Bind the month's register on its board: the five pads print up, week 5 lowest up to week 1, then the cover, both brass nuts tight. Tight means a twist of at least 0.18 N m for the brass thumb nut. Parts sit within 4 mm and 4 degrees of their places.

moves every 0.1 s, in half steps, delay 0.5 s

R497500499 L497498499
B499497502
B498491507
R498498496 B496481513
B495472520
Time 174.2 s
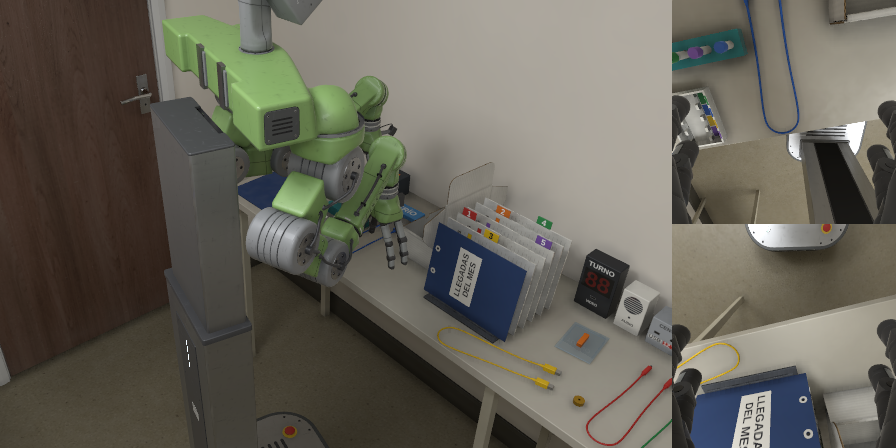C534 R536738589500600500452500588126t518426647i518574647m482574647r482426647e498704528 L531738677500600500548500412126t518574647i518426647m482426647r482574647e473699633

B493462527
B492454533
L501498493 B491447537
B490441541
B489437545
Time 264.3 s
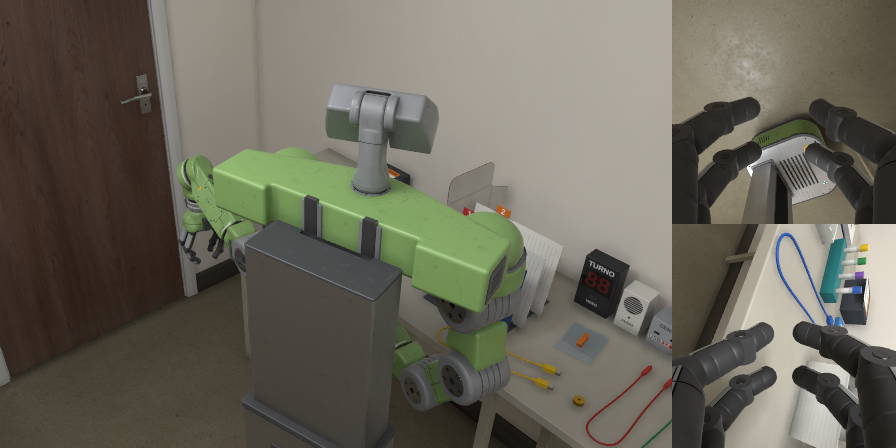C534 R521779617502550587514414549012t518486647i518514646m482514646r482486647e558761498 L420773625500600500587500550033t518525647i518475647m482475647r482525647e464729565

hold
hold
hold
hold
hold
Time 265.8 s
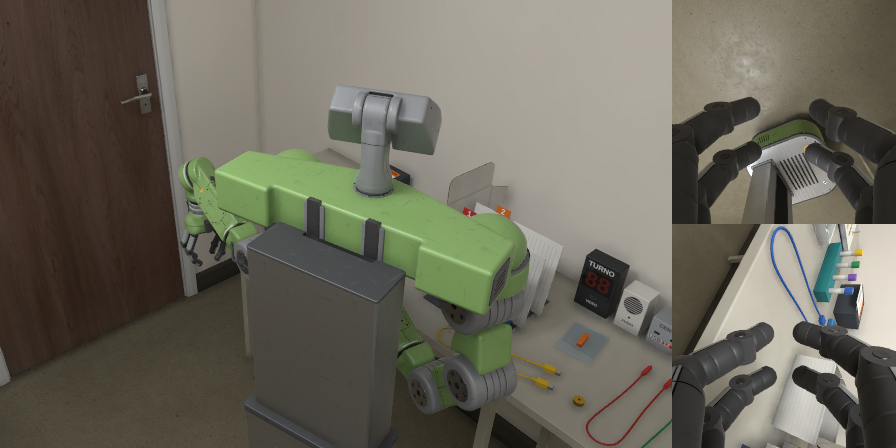C534 R527769616496552585502415552012t518486647i518514646m482514646r482486647e561760495 L420774625500600500587500550033t518525647i518475647m482475647r482525647e465729564

R567416487497468479500
R572426484497468479500
R579438481499468478500
R587446479501470479500
R595458478503470479500
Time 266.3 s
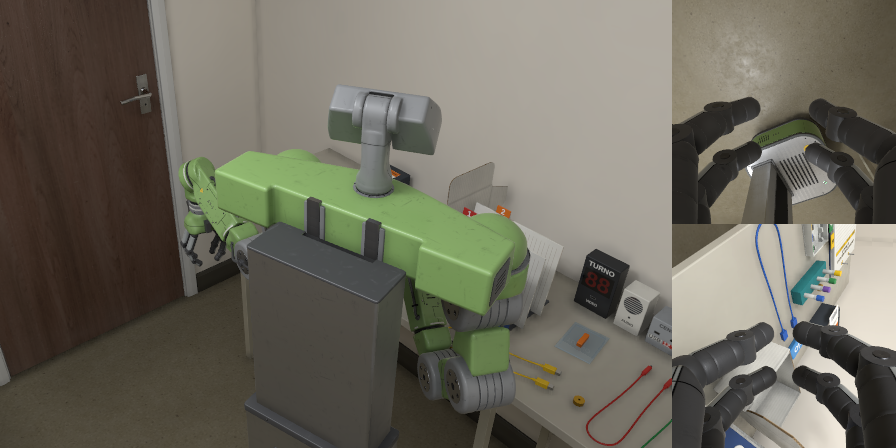C534 R542746613482557580472419552012t518486647i518514646m482514646r482486647e565753500 L420774625500600500587500550033t518525647i518475647m482475647r482525647e465729564

R599466476506468480500
R603474474508468479500
R606478472509470481500
R605480471509470481500
R608480472508468479500e559476519
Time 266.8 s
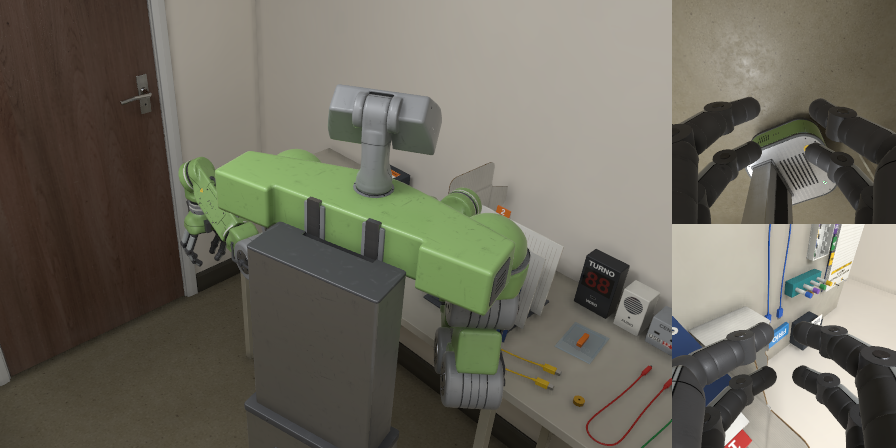C534 R560731610473561575447426541012t518486647i518514646m482514646r482486647e571747506 L420774625500600500587500550033t518525647i518475647m482475647r482525647e465729564

R606480472508468479500
R606480472508470479500
R606478472509470481500
R608478472509470481500
R608480472508468479500
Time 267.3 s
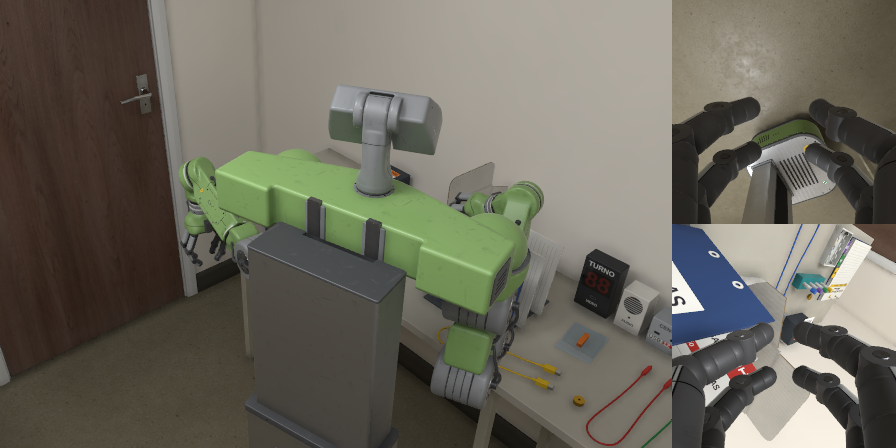C534 R590725603463562569424437515012t518486647i518514646m482514646r482486647e587739510 L420774625500600500587500550033t518525647i518475647m482475647r482525647e465729564

R606482472510468478500
R601488475510470480500
R594496480509472481500
R586510486509472482500
R581522493509472482500
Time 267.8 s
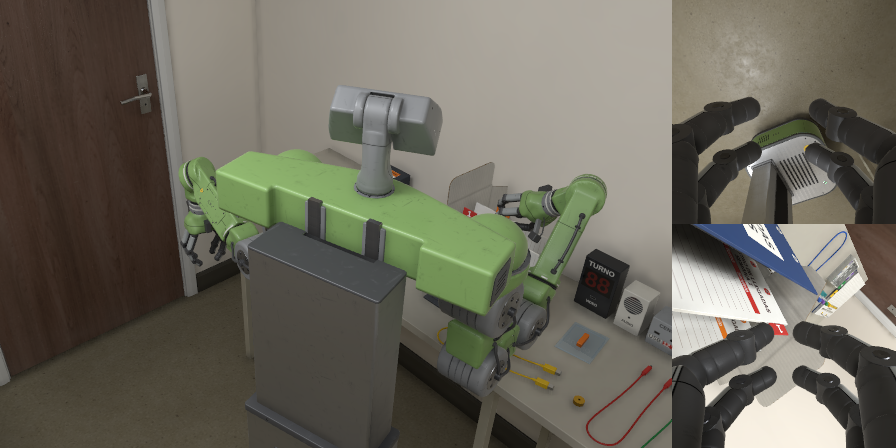C534 R615721597456564563414449491012t518486647i518514646m482514646r482486647e600731513 L420774625500600500587500550033t518525647i518475647m482475647r482525647e465729564

R572538499510472484500
R564548505511474486500
R556560511511476486500
R549564515512476488500
R538560515510480489500
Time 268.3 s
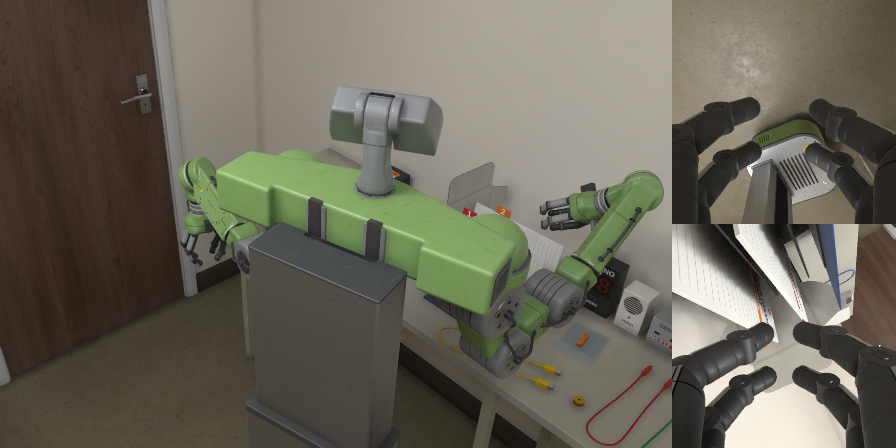C534 R641721592450567555414468461012t518486647i518514646m482514646r482486647e619717517 L420774625500600500587500550033t518525647i518475647m482475647r482525647e465729564

R529550511507486492500
R519534507506490493500
R511520504
R503508501501498497500
hold
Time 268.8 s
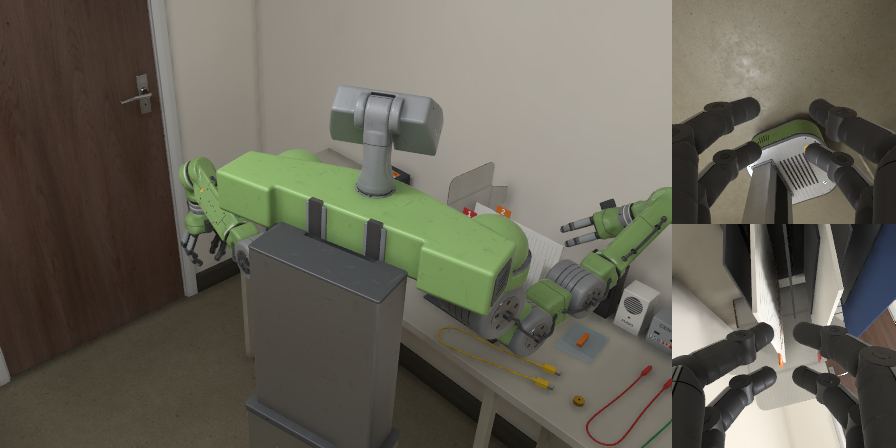C534 R654734595445567550422480440012t518486647i518514646m482514646r482486647e628715520 L421774625500600500587500550033t518525647i518475647m482475647r482525647e465729564

R499498498
hold
hold
hold
hold
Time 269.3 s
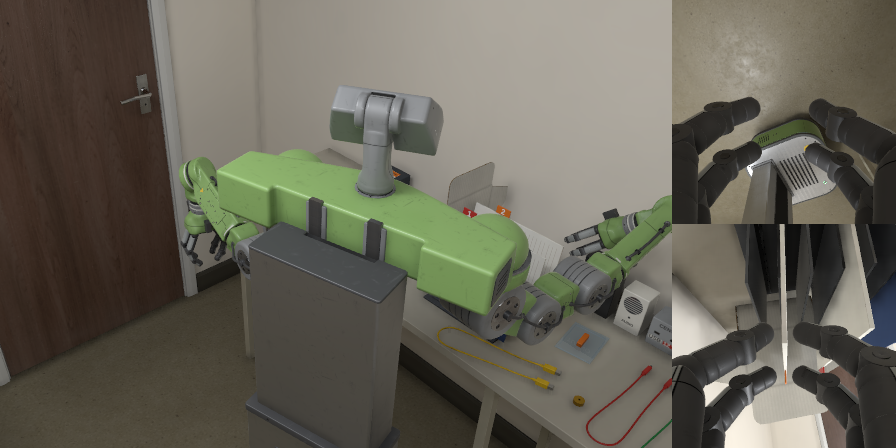C534 R658741597443567548426485434012t518486647i518514646m482514646r482486647e632715523 L421774625500600500587500550033t518525647i518475647m482475647r482525647e465729564

R496498497
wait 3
R493506503
R486512509
R478522515
R471528518
R470530521
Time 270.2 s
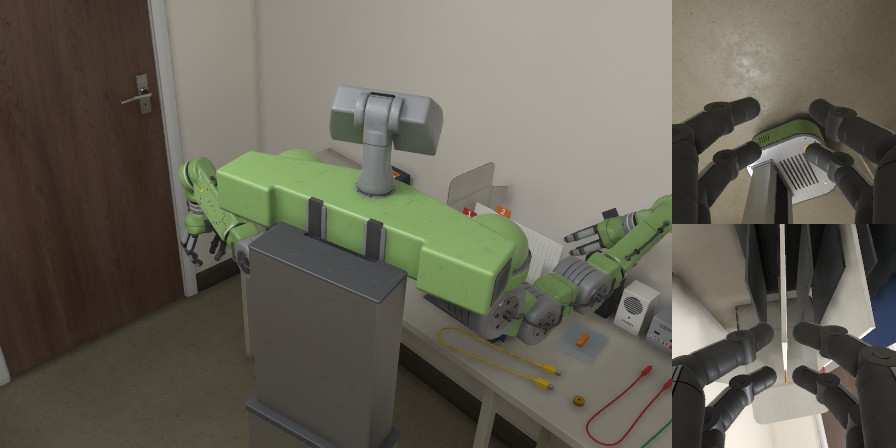C534 R658740597444567548426485435012t518486647i518514646m482514646r482486647e632715523 L421774625500600500587500550033t518525647i518475647m482475647r482525647e465729564

R474528519
R482522513
R487514506
R494506501
R497500499
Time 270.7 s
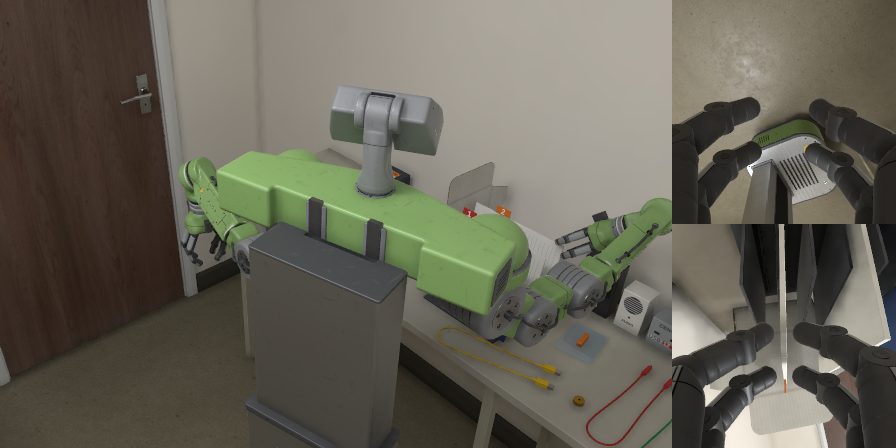C534 R653746601444567548426485435012t518486647i518514646m482514646r482486647e629719524 L421774625500600500587500550033t518525647i518475647m482475647r482525647e465729564

hold
hold
Rt500503500i500498500m500498500r500503500
Rt500505500i500495500m500496500r500505500
Rt500505500m500496500r500505500
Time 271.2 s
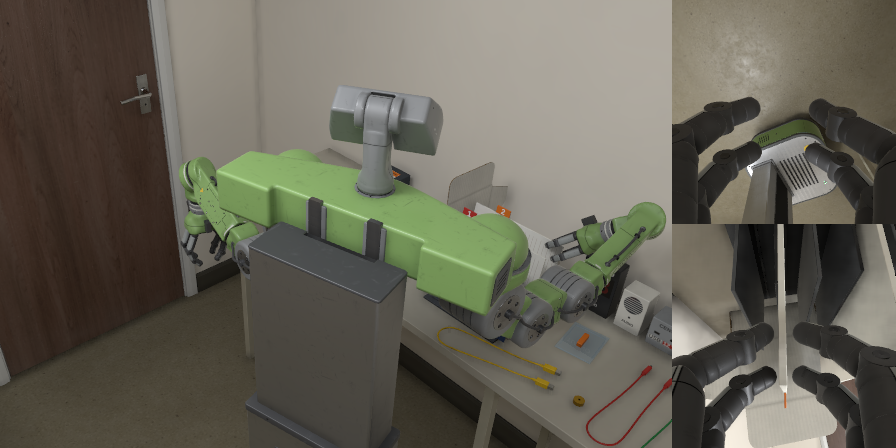C534 R650750604444567548426485435012t518486647i518514646m482514646r482486647e627723525 L421774625500600500587500550033t518525647i518475647m482475647r482525647e465729564

Rt500505500i500495500m500496500r500505500
Rt500505500i500495500m500495500r500505500
Rt500500499i500499500m500498500r500503500
Rt500510495i500485493m500486493r500515493
Rt500520489i500472483m500472483r500528483
Rt500527483i500463474m500463474r500537473
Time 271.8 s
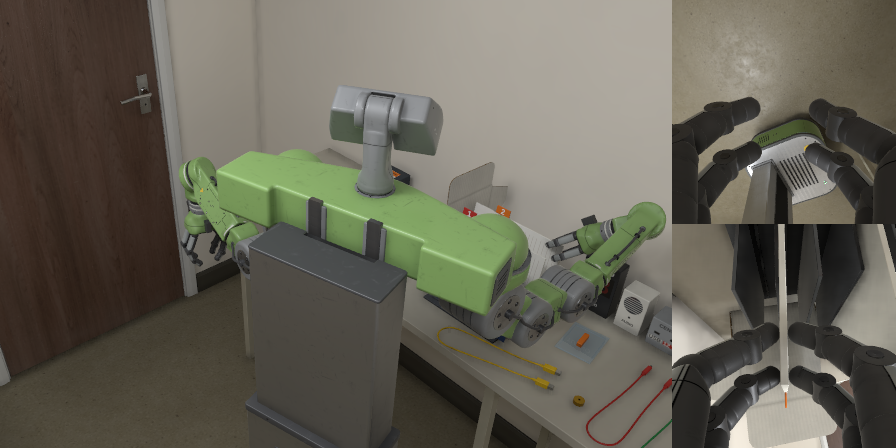C534 R650750604444567548426485435003t518491647i518510647m482510647r482491647e627723525 L421774625500600500587500550033t518525647i518475647m482475647r482525647e465729564

R500494496
R502486495503500501500t500525484m500465476r500535475
R504472494504502505500t500524485
R507458490507502506500
R513436490508502507500
R518418487508502507500
R522400490510502507500
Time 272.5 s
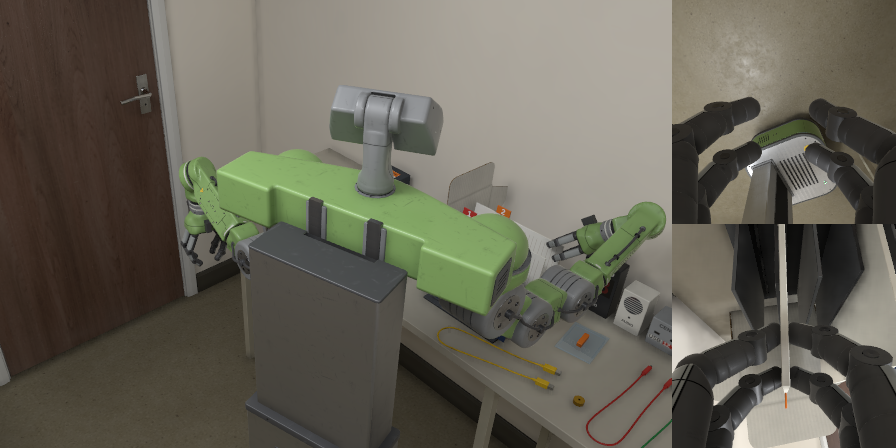C534 R650750604444567548426485435000t518494645i518508646m482508646r482494646e627723525 L421774625500600500587500550033t518525647i518475647m482475647r482525647e465729564

R524392489510502507500
R525386488508500507500
R525384488508500507500
R525386488511502508500
R525388486511504508500
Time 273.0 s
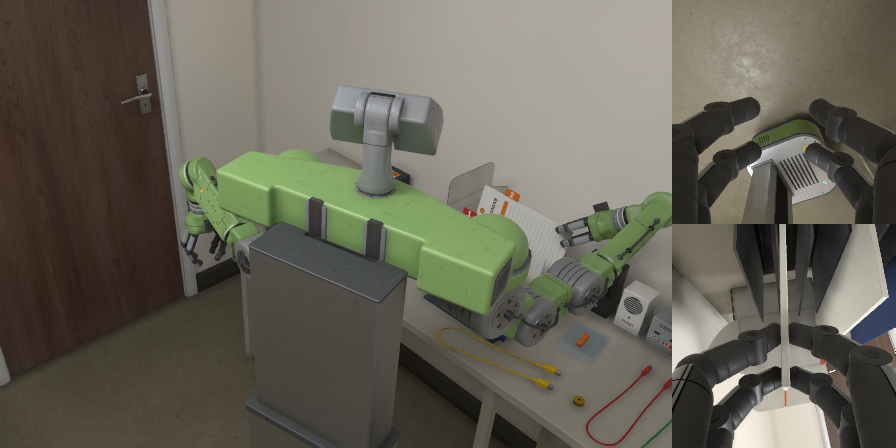C534 R653735602442562552426485435000t518494645i518508646m482508646r482494646e630717524 L421774625500600500587500550033t518525647i518475647m482475647r482525647e465729564

R524392485509504509500
R520396482507506510500
R515406475505510511500
R510418469503514512500
R505430463500518515500
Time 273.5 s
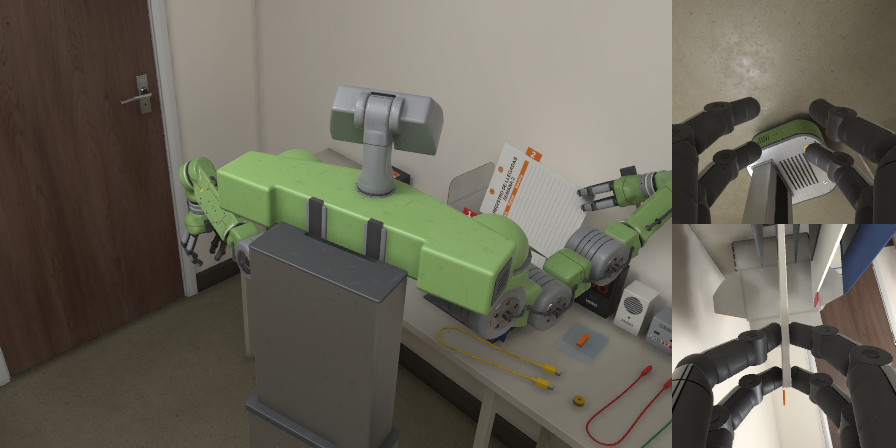C534 R660707600439555557426485435000t518494645i518508646m482508646r482494646e636696524 L421774625500600500587500550033t518525647i518475647m482475647r482525647e465729564

R497440461499520516500
R488454466498520519500
R473462475499520522500
R457474489501520526500
R443482500502520528500
